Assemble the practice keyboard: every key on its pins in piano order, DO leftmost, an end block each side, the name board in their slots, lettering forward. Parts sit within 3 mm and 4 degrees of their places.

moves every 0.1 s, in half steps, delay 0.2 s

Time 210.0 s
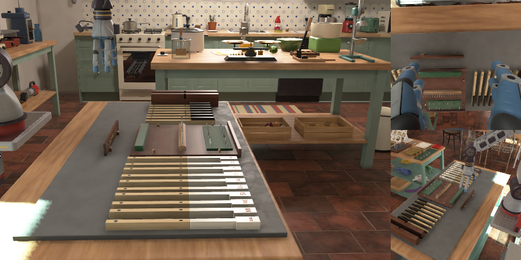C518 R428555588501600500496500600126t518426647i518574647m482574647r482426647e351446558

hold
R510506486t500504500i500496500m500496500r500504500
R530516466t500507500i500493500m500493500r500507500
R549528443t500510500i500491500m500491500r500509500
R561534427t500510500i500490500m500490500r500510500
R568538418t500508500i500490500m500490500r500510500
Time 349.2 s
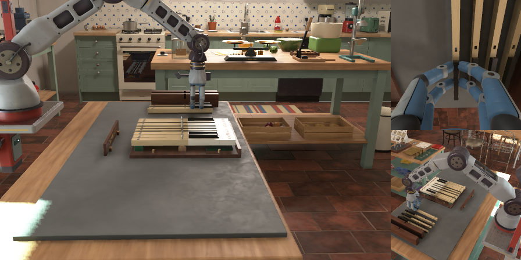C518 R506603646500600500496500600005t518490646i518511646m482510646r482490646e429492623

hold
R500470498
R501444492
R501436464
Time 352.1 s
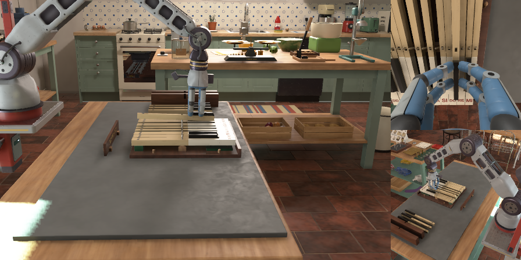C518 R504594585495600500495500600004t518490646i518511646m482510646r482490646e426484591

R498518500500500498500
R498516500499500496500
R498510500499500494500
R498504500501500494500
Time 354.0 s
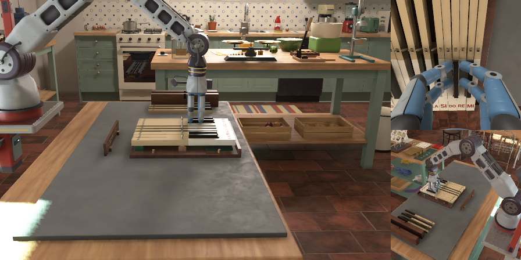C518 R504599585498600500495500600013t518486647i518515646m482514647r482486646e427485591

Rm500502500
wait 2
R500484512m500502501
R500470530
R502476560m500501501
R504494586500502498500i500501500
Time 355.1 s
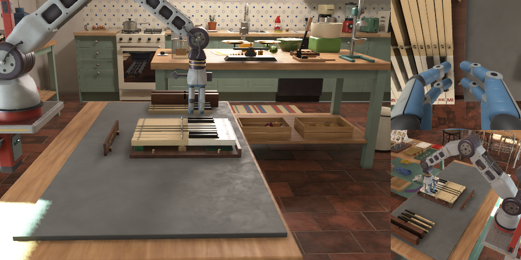C518 R505595601499600500495500600015t518484647i518516646m482517647r482484646e425483599

R502504603500502500500
R502502603
R502502603500502498500
R502504601
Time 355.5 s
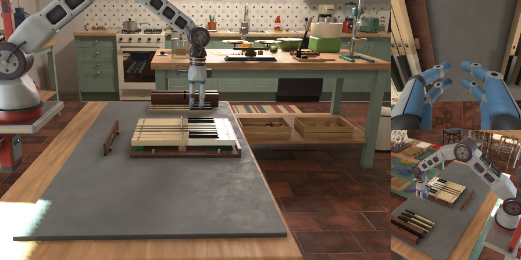C518 R506596622499600500497500600016t518484647i518516646m482516647r482484646e426485610

R501504599
R503506593
R500508577502500500500
R501506554
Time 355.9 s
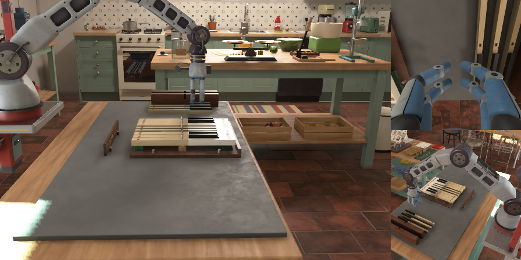C518 R506596646500600499498501600016t518484647i518516646m482516647r482484646e427491624

R500504528
hold
hold
hold
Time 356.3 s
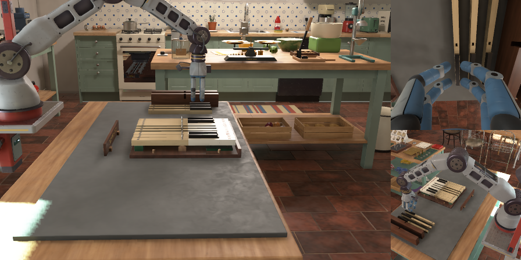C518 R507597656500600500498500600016t518484647i518516646m482516647r482484646e427493627

R498516500
R496534499500498500500
R496542499
R498536498500498500500
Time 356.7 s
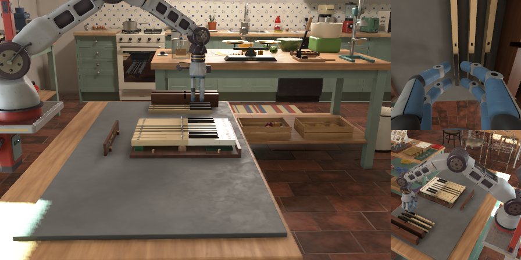C518 R507598656500600500498500600016t518484647i518516646m482516647r482484646e428493627

R500530500500498500500
R500524500
R500516500
hold
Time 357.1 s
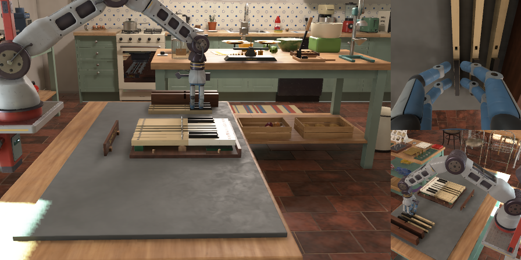C518 R506606656500600500496500600016t518484647i518516646m482516647r482484646e429496628

hold
Rt500502500i500499500m500497500r500501500
Rt500505500i500496500m500494500r500505500
Rt500505500
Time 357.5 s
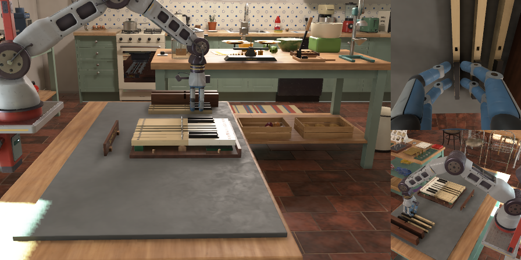C518 R506608656500600500496500600016t518484647i518516646m482516647r482484646e430497628

Rt500505500i500496500m500494499r500505500
Rt500501500i500495500m500499499r500501500
Rt500502499i500499499m500497498r500502499
Rt500508496i500491496m500488495r500511495
Rt500514494i500483492m500480491r500519491
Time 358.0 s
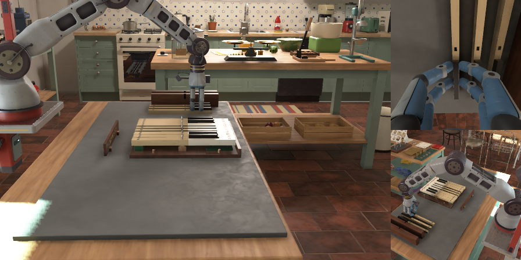C518 R506608656500600500496500600008t518488647i518512647m482512647r482488647e430497628

R500498500t500517492i500478489m500476488r500523488
R500486500
R500476500t500515493r500522489
R500470500i500478489
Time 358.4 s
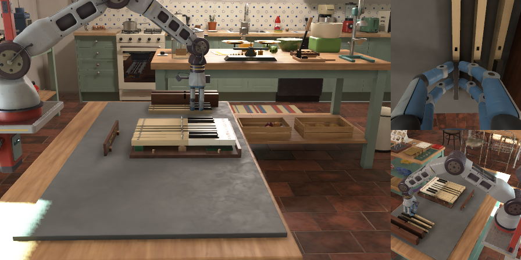C518 R506608656500600500496500600005t518491646i518511646m482510646r482490646e430497628

R500472500
R500480500
hold
hold
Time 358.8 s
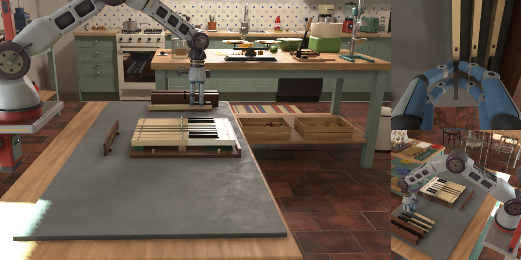C518 R506602655500600500496500600005t518491646i518511646m482510646r482490646e428495628

R500472498
R501444492
R501434466
R501452435
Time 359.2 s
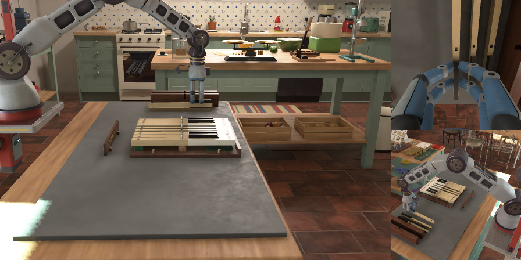C518 R506598655500600500496500600005t518491646i518511646m482510646r482490646e428493627

R501472407
R502490395500498502500
R501500389
R501502389
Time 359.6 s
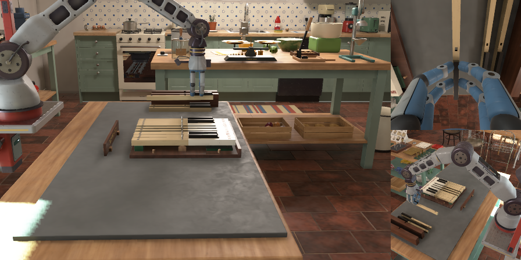C518 R506590641500600500496500600005t518491646i518511646m482510646r482490646e424486620

R501500389
R501502389
R501502389
R501502389498498502500
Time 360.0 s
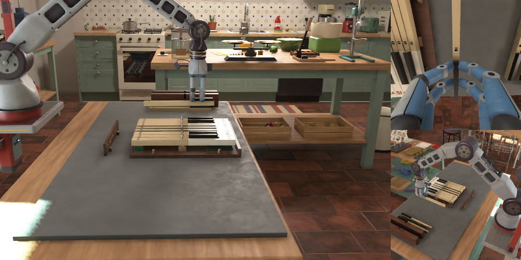C518 R506590618500600500495500600005t518491646i518511646m482510646r482490646e424483609

R501500391
R501500391
R501500389
R501502389
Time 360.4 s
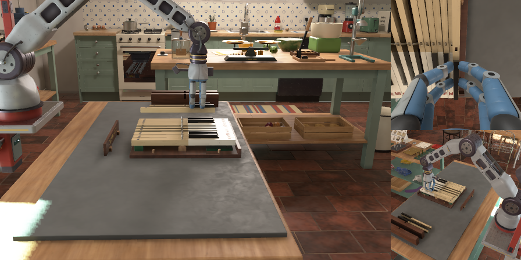C518 R506590595499600500494500600005t518491646i518511646m482510646r482490646e424482597

R501504391500498500500
R502506397
R501508415
R500506439
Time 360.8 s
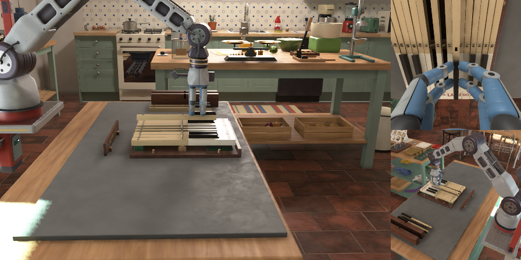C518 R505591572499600500493500600005t518491646i518511646m482510646r482490646e424483586

R500502468
hold
hold
hold
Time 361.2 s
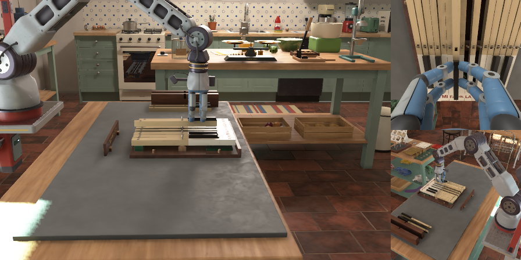C518 R505592561499600500493500600005t518491646i518511646m482510646r482490646e425485579

hold
R500502500501500504500
R502504500
R502508500499500504500
R500508500499500504500i500477488m500478489
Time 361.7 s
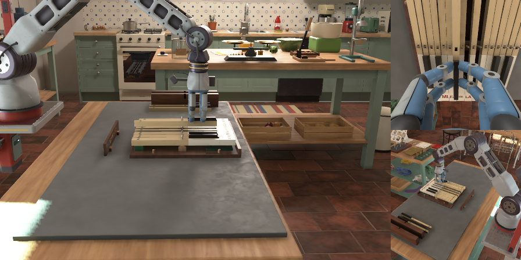C518 R505592561498600500493500600005t518491646i518511646m482510646r482490646e425485579

R500514502499500506500
R502516500
R502520500501500504500
R500518500
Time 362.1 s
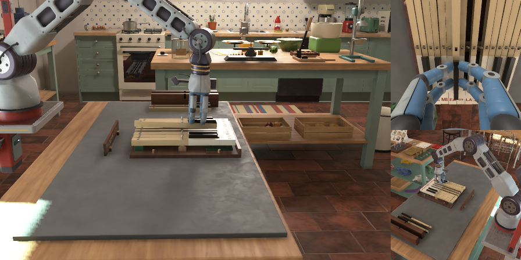C518 R505594561495600499493500600004t518491646i518511646m482510646r482490646e427488579

R500518500500500500500
R498514500500500498500
R498514500501500496500
R498512498501500492500
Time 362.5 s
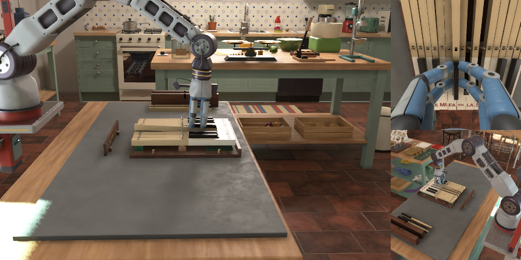C518 R506598561494600500493500600004t518491646i518511646m482510646r482490646e429490579

hold
R498502500
hold
hold
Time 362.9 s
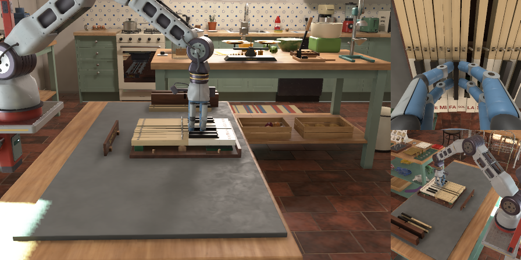C518 R505600561498600500493500600004t518491646i518511646m482510646r482490646e428489579

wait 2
Rt500508497i500488495m500489496r500511496
Rt500499500i500499500m500499500r500501500
Ri500501500m500501500r500499500
hold
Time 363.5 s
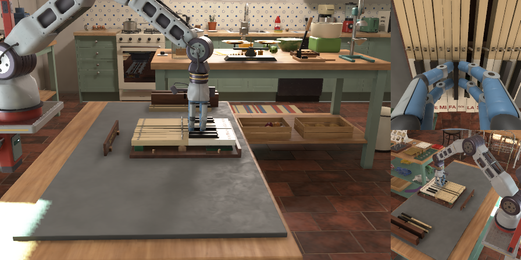C518 R505600561498600500493500600005t518490647i518511646m482511646r482489646e428489579

Rt500500499i500501499m500501499r500500499
Rt500499500r500499500
Rt500497500i500503500m500503500r500497500
Rm500503500r500497500
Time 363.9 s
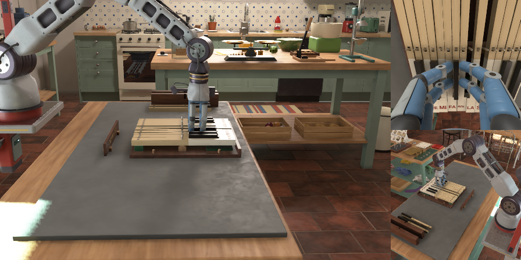C518 R505600561497600500493500600009t518488646i518514646m482513646r482487646e428489579

Ri500501500r500497500
Ri500499500r500499500
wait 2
R501476504
R500454516
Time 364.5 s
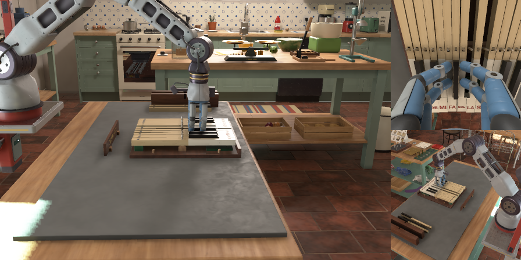C518 R505600561497600500493500600013t518485647i518515646m482515646r482485646e428489579

R501460550500502498500t500499500i500501500
R499486583
R500498603
R500500605
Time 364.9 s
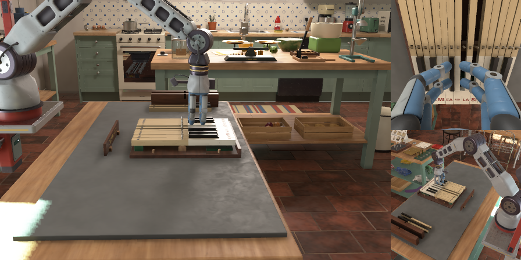C518 R505594565498600500494500600013t518485647i518514646m482515646r482485646e426486581

R498502607500502500500
R498502605r500499501
R500500605
R500502605502502498500
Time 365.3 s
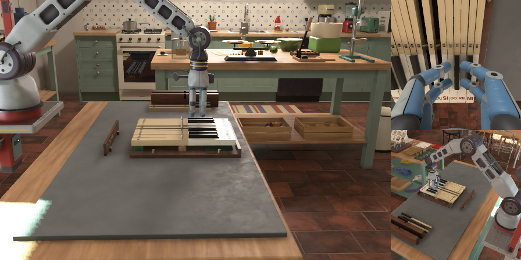C518 R505594587498600500495500600015t518485647i518515646m482515646r482485646e426484592

R498502607
R498502607
R500502605500502500500
R500502605
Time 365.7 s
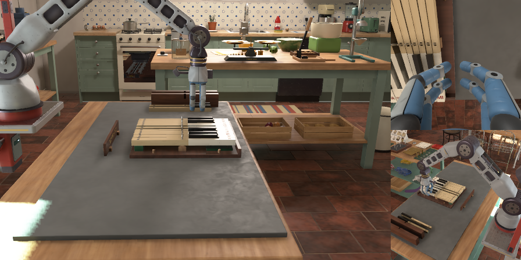C518 R506594609499600500496500600015t518485647i518515646m482515646r482484647e425484603

R500500605
R498502605
R498502605500502500500
R500502605
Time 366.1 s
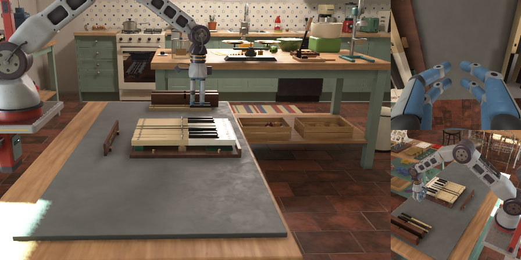C518 R506594631499600500497500600015t518485647i518515646m482515646r482484647e426486614

R500506603
R499512597502500498500
R501514579
R500512557
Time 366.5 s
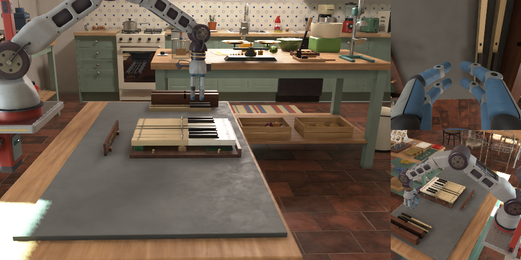C518 R506595652499600499498501600015t518485647i518515646m482515646r482484647e427491626

R500506528
R499502510
hold
hold
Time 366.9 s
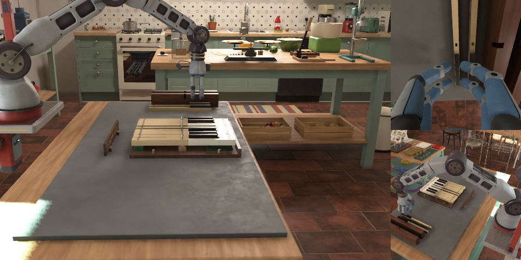C518 R506597665500600500498500600015t518485647i518515646m482515646r482484647e427495632

R498518498
R496536499500498500500
R496542501
R496534501500496500500
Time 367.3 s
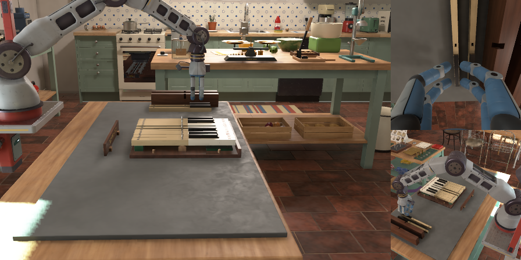C518 R506600665500600500498500600015t518485647i518515646m482515646r482484647e427496632

R498530500
R500526500
R500516500
hold
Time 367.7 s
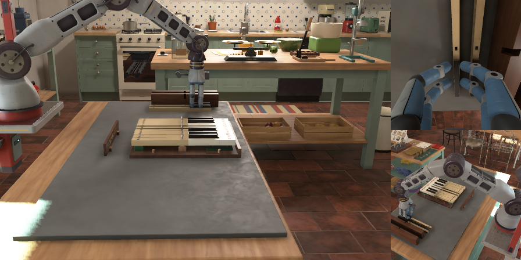C518 R506607665500600500495500600015t518485647i518515646m482515646r482484647e429499633

hold
Rt500502500m500500501r500503500
Rt500505500i500496501m500496501r500506500
hold
Rt500505500i500496500m500494499r500506499
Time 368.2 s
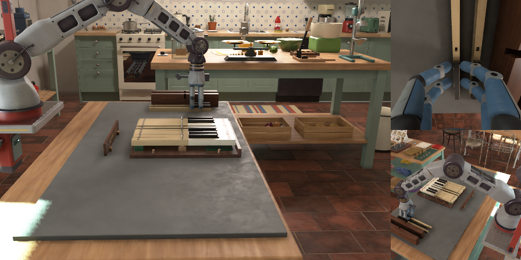C518 R506608665500600500495500600013t518486647i518515646m482516647r482485647e430500633

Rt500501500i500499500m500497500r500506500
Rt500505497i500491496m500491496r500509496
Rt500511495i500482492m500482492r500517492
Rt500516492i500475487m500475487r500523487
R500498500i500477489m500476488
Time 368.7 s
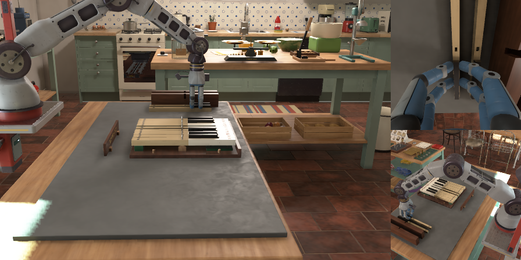C518 R506608665500600500496500600006t518490646i518512647m482512647r482490647e430500633

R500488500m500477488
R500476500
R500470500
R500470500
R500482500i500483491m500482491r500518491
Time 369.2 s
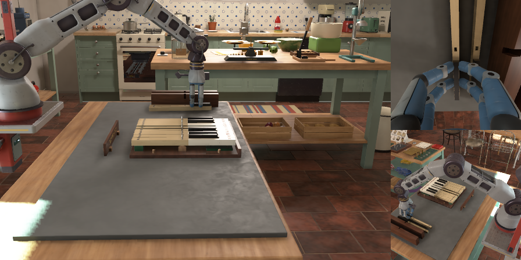C518 R506606665500600500496500600005t518490646i518511646m482511646r482490646e429499633

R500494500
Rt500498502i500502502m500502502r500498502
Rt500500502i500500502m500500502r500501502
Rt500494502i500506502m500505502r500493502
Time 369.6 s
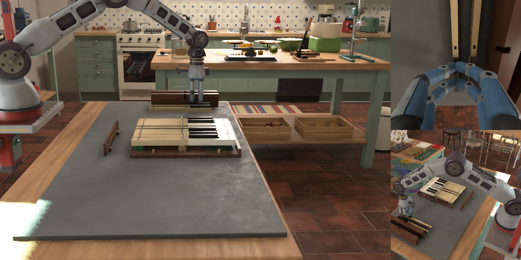C518 R506602665500600500496500600000t518495644i518506644m482506644r482495644e428497633

Rt500492501i500508501m500508501r500491501
Rt500492500i500508500m500508500r500491500
Rt500495500
hold
hold
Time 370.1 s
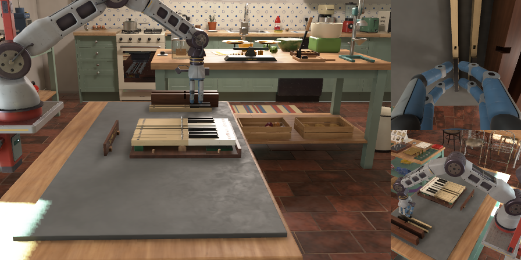C518 R506602665500600500496500600011t518486647i518514647m482514647r482487647e428497633

R500498500
R500490500
R500482500
R500486500
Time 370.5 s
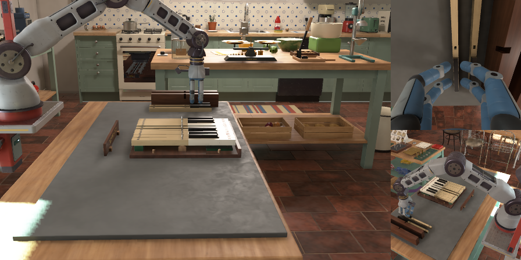C518 R506602665500600500496500600016t518484647i518516647m482516647r482484647e428497633

R500494500
hold
hold
R502520500
R502538498
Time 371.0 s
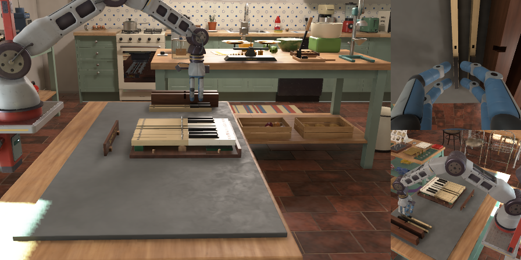C518 R506599665500600500496500600016t518484647i518516647m482516647r482484647e427496632

R502546498
R500534500
R500520500
R500508500
